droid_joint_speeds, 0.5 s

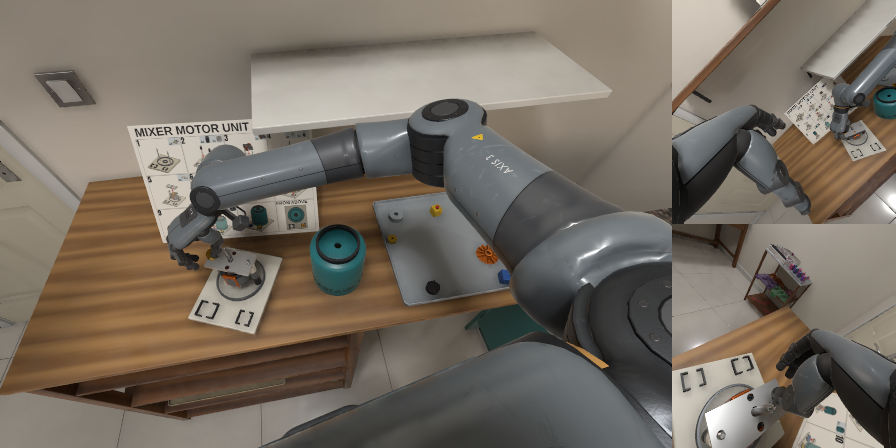R joints 74 28 -84 87 97 -42 -30, 516 128 1036, 0 0 -100, -7 100 0, 25, tips 16 26 121, 25 69 127, 6 66 125, -13 41 64. L joints 16 88 43 124 109 -104 25, 390 328 1487, 0 1 -100, -94 34 0, 96, tips 17 13 122, 29 -106 123, 6 -107 125, -18 -107 121. Torso joints 844. Base. Head -20 54. Camera 119 -25 1590, 56 -20 -80, -34 -94 0

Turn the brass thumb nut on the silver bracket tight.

[0.01, 0.01, 0.00, 0.02, 0.00, 0.00, 0.02, 0.62, 0.000, 0.007, 0.002, 0.000, -0.002, -0.002, 0.000, 0.002, 0.000, 0.000, -0.001, 0.002, 0.00, 0.00, 0.00, 0.00, 0.00, 0.00, 0.00, 0.00, 0.000, 0.000, 0.000, 0.000, 0.000, 0.000, 0.000, 0.000, 0.000, 0.000, 0.000, 0.000, 0.000, 0.000, 0.000, 0.000, 0.00, 0.00]
